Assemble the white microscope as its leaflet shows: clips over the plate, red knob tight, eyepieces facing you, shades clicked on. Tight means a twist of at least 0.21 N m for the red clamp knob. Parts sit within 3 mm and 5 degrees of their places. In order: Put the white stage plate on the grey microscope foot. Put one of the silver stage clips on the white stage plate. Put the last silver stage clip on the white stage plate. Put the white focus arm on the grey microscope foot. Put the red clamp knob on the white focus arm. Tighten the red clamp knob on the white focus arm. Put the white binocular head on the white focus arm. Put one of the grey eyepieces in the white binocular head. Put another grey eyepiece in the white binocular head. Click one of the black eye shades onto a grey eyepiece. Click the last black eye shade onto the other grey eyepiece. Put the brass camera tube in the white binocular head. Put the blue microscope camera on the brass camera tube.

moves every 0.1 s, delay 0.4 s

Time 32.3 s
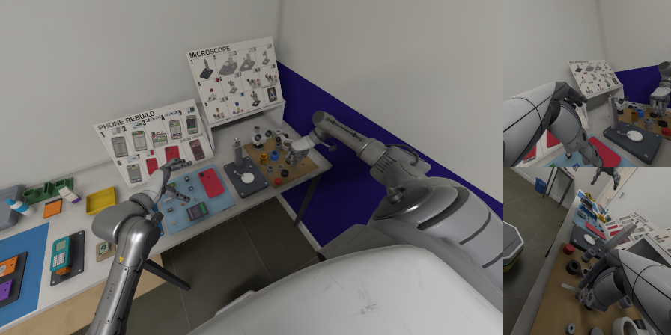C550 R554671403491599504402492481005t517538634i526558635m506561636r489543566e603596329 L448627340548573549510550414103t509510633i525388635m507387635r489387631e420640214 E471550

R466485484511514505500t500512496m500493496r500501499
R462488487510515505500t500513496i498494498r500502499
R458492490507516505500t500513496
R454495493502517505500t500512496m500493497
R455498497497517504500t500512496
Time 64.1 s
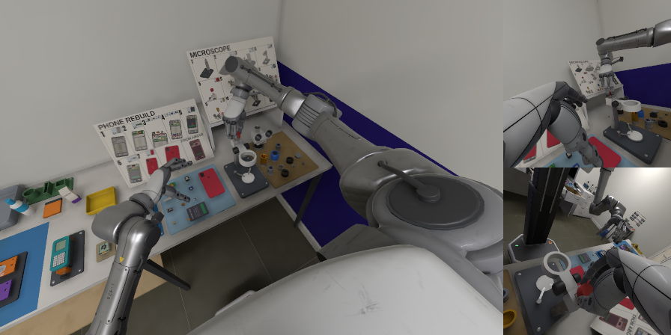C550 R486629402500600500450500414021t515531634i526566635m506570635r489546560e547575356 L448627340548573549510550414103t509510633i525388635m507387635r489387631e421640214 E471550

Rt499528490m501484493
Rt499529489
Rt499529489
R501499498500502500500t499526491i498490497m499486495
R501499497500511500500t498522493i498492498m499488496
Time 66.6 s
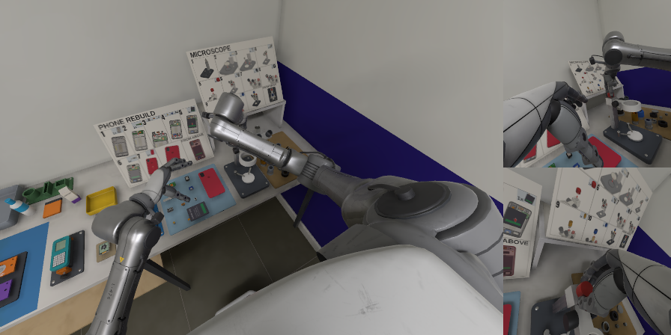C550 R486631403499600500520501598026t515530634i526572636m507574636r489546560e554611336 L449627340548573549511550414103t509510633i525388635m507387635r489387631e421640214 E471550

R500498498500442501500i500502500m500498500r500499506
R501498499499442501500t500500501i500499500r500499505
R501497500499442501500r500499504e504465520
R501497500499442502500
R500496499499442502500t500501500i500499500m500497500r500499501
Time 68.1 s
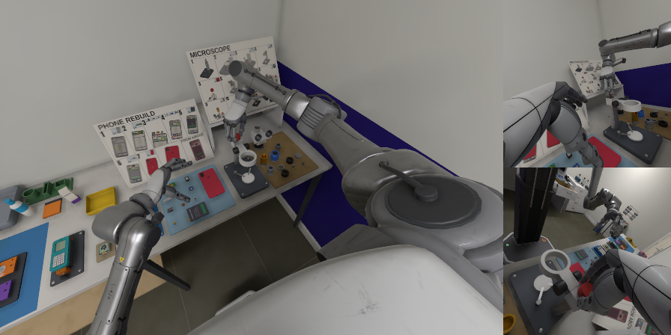C550 R487631402500600500440500420027t515529635i525571635m507574635r489543571e551577356 L449627340548573549511550414103t509510633i525388635m507387635r489387631e422640214 E471550

R499498498501558501500t502528489m500485494r500500497
R499498498501558501500t502526490i498489496r500501497
R499498498501558501500t502525491i498490497m499485495r500501497
R499498498501558501500t501523492m500486495r500501497e490534483
R500498499501558500500t501522492
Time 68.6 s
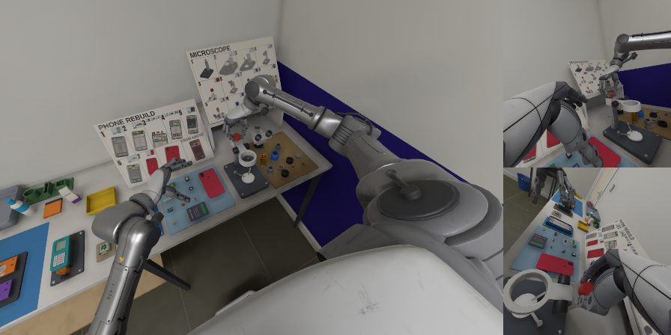C550 R486631402502600500400502499022t516532634i526569635m507573635r489543566e574586349 L448627340548573549510550414103t509510633i525388635m507387635r489387631e421640214 E471550

R500498499501559500500t501516495i498492498m500489496
R501498499501559499500t500506499i499497499m499496499r500500501
R501497499500557499500t500499500i500499500m499500500
R502498499500547498500i500500499
R502498499500535498500t500499500m500501500
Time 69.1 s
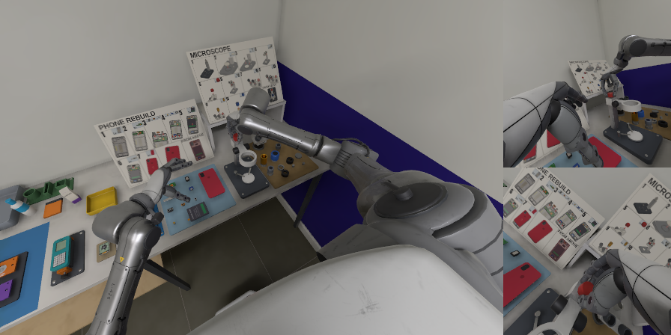C550 R486632402499600499447501585023t516533634i526570635m507574635r489545562e577601340 L448627340548573549510550414103t509510633i525388635m507387635r489387631e421640214 E471550

R502498499500519498500t500499500i499500500
Rt500497500i499501500m500503500
R501499498501501499500t499494500i499503500m500504500r500499503
Ri499504500m500502500r500499505
Ri499504500m501500500r500499506
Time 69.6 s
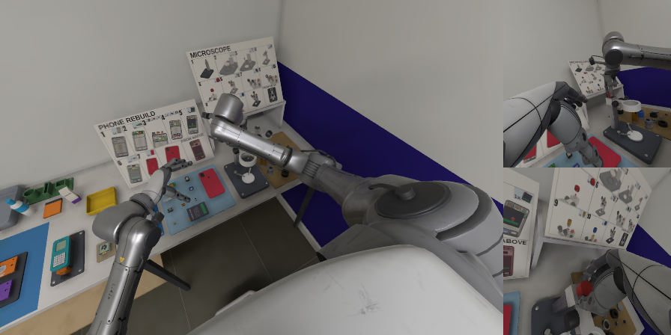C550 R486631402499600499526501597027t515531634i527573635m506575636r489545563e555610337 L449627340548573549510550414103t509510633i525388635m507387635r489387631e421640214 E471550

Ri499501500r500500505
Rt500499500i500499500
R500499499r500500502
R500499500
hold
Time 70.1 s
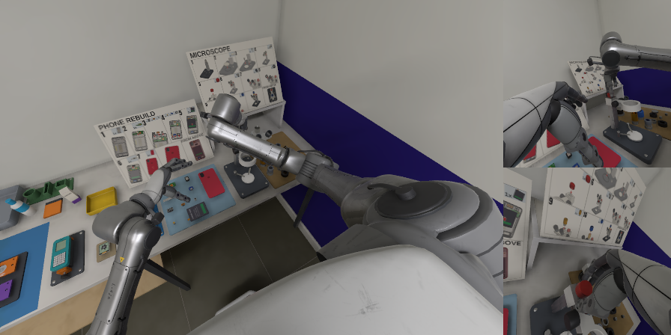C550 R486631402500600500528500596036t514525634i526578635m507578636r489543568e552610337 L448627340548573549510550414103t509510633i525388635m507387635r489387631e421640214 E471550

hold
hold
R500499498500478500500e524494504
R500499498500455500500
R502498498500443500500
R502498498500441500500
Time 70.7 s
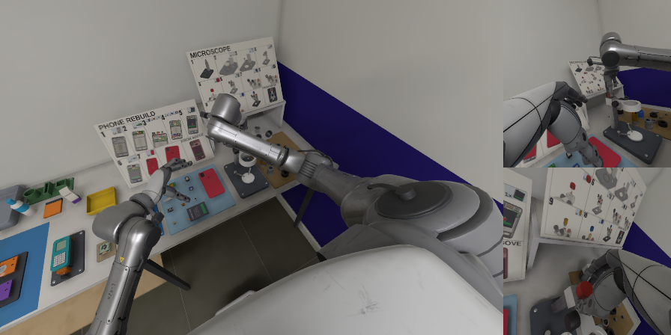C550 R486631403500600500528500596036t514525634i526577635m507577636r489543571e552610337 L448627340548573549510550414103t509510633i525388635m507387635r489387631e421640214 E471550

R501497498500441501500
R501498499499442502500
R501497499499442502500
R501497500499442502500
R501497500500442501500
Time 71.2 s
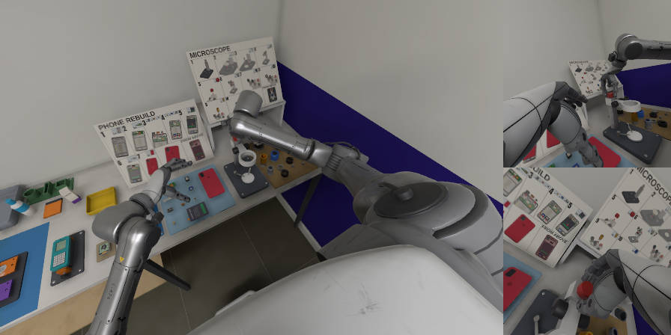C550 R485632402502600500449501586036t514525634i526577635m507577636r489543571e571604339 L448627340548573549510551414103t509510633i525388635m507387635r489387631e420640214 E471550

R500496500499443501500t500501500i500499500m500498500
R499496499499442501500t501504500i500496500m500494500
R498496498499442501500i500496500
R498497498499441500500t501504500i500496500m500499499
R499497498499447500500t501503500i500496500m500501499
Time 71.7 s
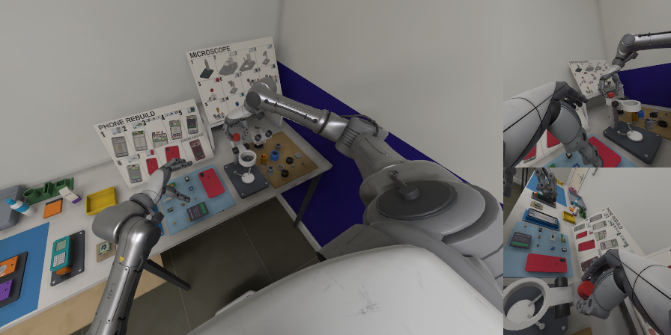C550 R486632403502600501400502500036t514525634i526577635m507577636r489543571e578586348 L448627340547573549510550414103t509510633i525388635m507387635r489387631e420640214 E471550

R500496497499476500500t500503500i500496500
R500497497500509499500t500501500i500499500m500498500
R501498497500536499500t501513496i499495498m500492498r500500498
R502499498500551500500t502525492i498490497m499487496r500500497
R501499497500557500500t503530489i498487496m499487495r500500497
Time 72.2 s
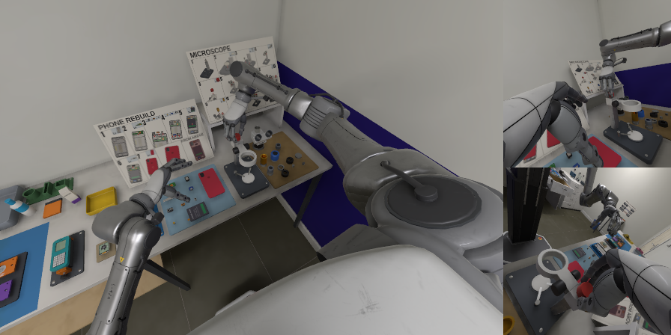C550 R486631403499600501442500418027t515529634i526571635m507574635r489543571e552576356 L449627340547573549511550414103t509510633i525388635m507387635r489387631e421640214 E471550

R500499497500558500500t502527490i498487496m499486495r500500497
R499499497501558501500t502527490i498485495m500484494r500500497
R499498497501558501500t502527490r500500497
R499498498501558501500t502526490r500500497
R499499498501558501500t502525491i498487496m499485495r500501497
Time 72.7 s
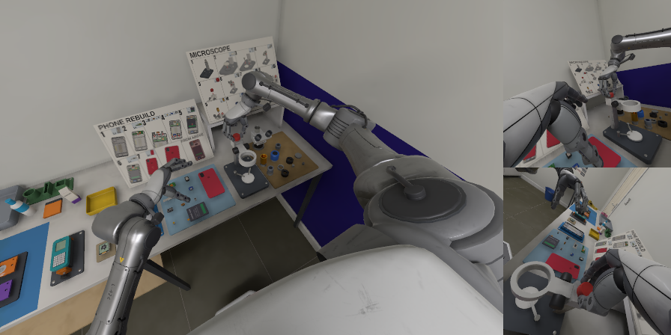C550 R486631402502600500402502479022t516533633i525569635m506572635r489543568e570582352 L448627340548573549510550414103t509510633i525388635m507387635r489387631e421640214 E471550

R499498498501559501500t501523492i498488496m499486495r500501497
R499498499501559500500t501517495i498491498m499489497
R499499499501559499500t500506499i499497499m500496499r500499501
R499498499501556498500t500499500i500500499m501500500r500499502
R500498499501547498500i500500499m501501500
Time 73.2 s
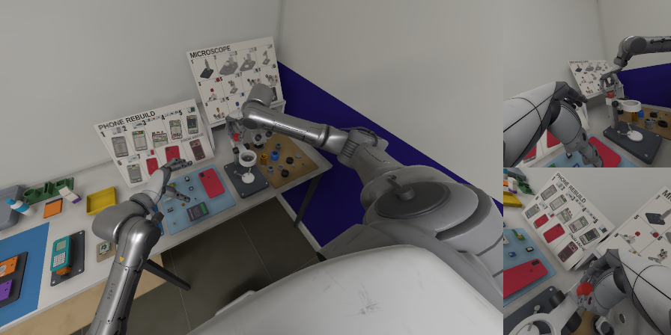C550 R486631402501600499424501565022t516533633i526569635m507572635r489544564e581593343 L448627340548573549510550414103t509510633i525388635m507387635r489387631e421640214 E471550

R500499498501531499500i500501500
R501499498500497499500t500500499m500501499
R501499498500464499500t500498499i500503500m500502499
R502499498500446499500t499495500i500505500m500504499r500500502
R503499498500441500500t499494500m500503500r500500505e550475506
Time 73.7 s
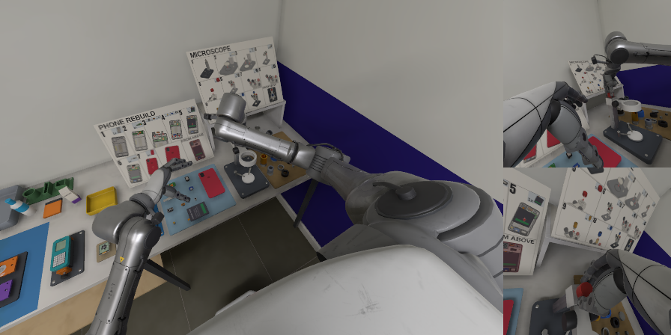C550 R485631403499600500517501599026t515530634i526571635m507574636r489543564e560606340 L449627340548573549510550414103t509510633i525388635m507387635r489387631e421640214 E471550

R502498498500441501500t499496501r500500505
R501498499500441501500m499499501r500500504
R500497499500442501500r500500503
R501497500499442501500
R501498500499442501500
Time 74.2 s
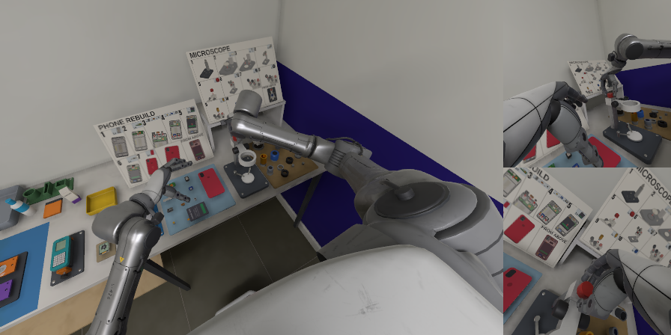C550 R485631402502600500449501586035t515525633i526576635m507578635r489543567e573601341 L448627340547573549510551414103t509510633i525388635m507387635r489387631e420640214 E471550

R501497500499442502500t500502500i499499500m500498500
R499497499499442502500t501505500i499496500m500495500
R499496499499442501500m500495500
R498496498499441500500t501504500i500496500m500500499
R499497498499447499500t501504500i500501500m501501499
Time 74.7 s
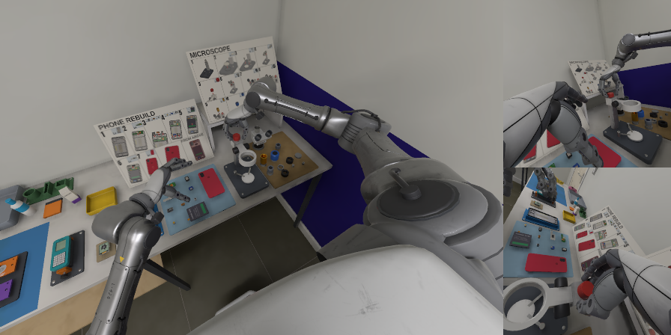C550 R486632403503600501401503511036t514524634i526576635m506577636r489543571e579583349 L448627340547573549510550414103t509510633i525388635m507387635r489387631e421640214 E471550

R499496497499475499500
R500497497499509499500t500504499i500498500m500497500
R502498497500536499500t501517495i499491498m499491498r500501498
R502499497500551500500t503528490i499486496m499486495r500500497
R500499497500557501500t503529489i498487496m499486495r500500497
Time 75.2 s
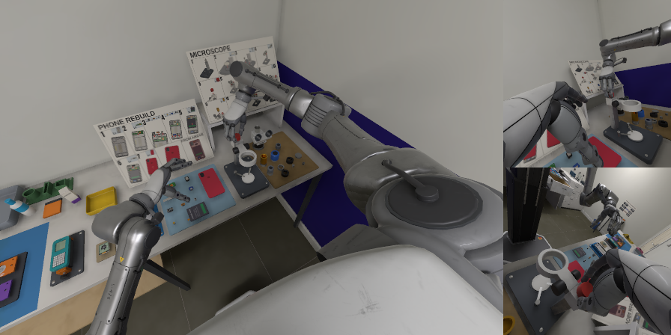C550 R486631403499600501442500418028t515530634i525573635m507575635r489543571e553574356 L449627340547573549511550414103t509510633i525388635m507387635r489387631e421640214 E471550

R500499497501558501500t503528489i498487496m500485494r500500497
R499498497501559501500t502527489r500500497
R498498497501559501500t502527490r500500497
R498498498501558501500t502527490r500500497
R498498498501557501500t502526490r500501497
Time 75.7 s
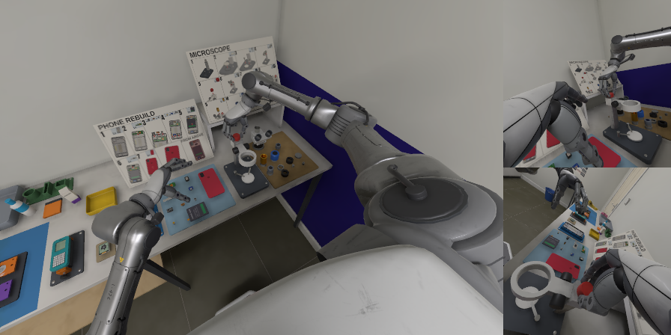C550 R486631403502600500402502478022t516533633i525570634m506572635r489543568e570580352 L448627340548573549510550414103t509510633i525388635m507387635r489387631e420640214 E471550

R498498498501558501500t502525491r500501497
R499498499501558500500t501519494i499491498m499489497
R499498499501559499500t500507498i500497499m500496499r500499501
R499498499501557499500t500499500i500501500m501500500r500499502
R500498499501547499500m500501500
